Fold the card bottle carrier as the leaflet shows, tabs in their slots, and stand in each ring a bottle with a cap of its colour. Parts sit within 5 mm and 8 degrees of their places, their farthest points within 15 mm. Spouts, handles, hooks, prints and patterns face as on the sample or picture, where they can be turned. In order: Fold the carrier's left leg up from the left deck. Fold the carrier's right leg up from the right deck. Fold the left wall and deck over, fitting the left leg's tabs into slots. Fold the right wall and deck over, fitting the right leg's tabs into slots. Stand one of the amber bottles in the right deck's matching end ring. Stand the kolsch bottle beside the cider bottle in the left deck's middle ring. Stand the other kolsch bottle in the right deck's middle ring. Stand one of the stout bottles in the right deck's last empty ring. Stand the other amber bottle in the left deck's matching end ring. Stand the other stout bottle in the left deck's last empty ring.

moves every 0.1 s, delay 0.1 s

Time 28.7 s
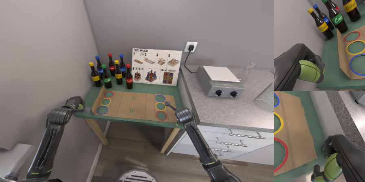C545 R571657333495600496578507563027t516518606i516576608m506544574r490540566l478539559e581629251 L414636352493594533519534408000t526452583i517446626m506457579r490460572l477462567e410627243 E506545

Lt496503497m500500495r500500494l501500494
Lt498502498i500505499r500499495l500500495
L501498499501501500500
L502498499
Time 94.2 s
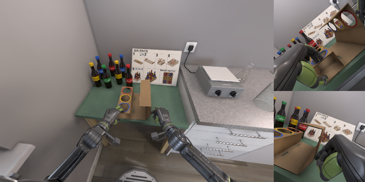C545 R525641342466575557502440580000t521544580i517548624m506543575r490540566l478539560e593625238 L475643338522582553468557424044t515483624i524423625m506424625r490460566l479461560e408626237 E506545

R486497503500495491500
R489498502499498494500e499498515 Li500504500
R491499502499500497500e497499510
R494499502500500498500
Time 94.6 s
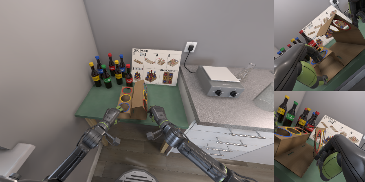C545 R520640342472579555489441580000t521544580i517548624m506543575r490540566l478539560e594623248 L475643338522582553468557424044t515483624i524423626m506424625r490460566l479461560e408626236 E506545

L499510500
R502499500500501502500 L498510500m499503501
R508498500499503505500
R515497499499505507500
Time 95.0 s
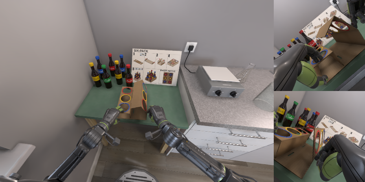C545 R520639342471578555491441580000t521544580i517548624m506543575r490540566l478539560e594623247 L475643338522582553468557424044t515483624i524423626m506424625r490460566l479461560e408626236 E506545

R521497498499507509500 L498510501i499504499
R526497497499509511500
R529496498498510512500
R530493498497510511500e509496482
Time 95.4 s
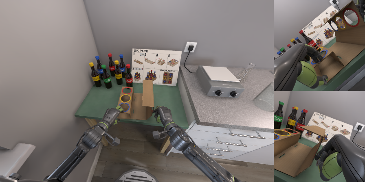C545 R532637341465574558512443581000t521544580i517548624m506543575r490540566l478539560e596624237 L475643338522582553468557424044t515483624i524423625m506424625r490460566l479461560e408626237 E506545

R531488497497509510500e513493486
R528482498497508508500e515491490
R523475499497507506500e515489498
R516471500498506504500e514489504 Li500505500
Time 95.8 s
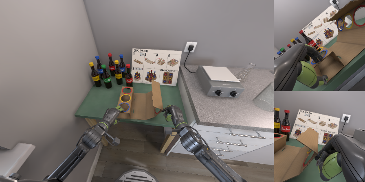C545 R543631339463572559528448581000t521544580i517548625m506543575r490540566l478539560e601621233 L475643338522582553468557424044t515483624i524423625m506424625r490460566l479461560e408626237 E506545

R510472500499504501500
R505480501499502500500 Lm500503501
R501491502
Lm500503500
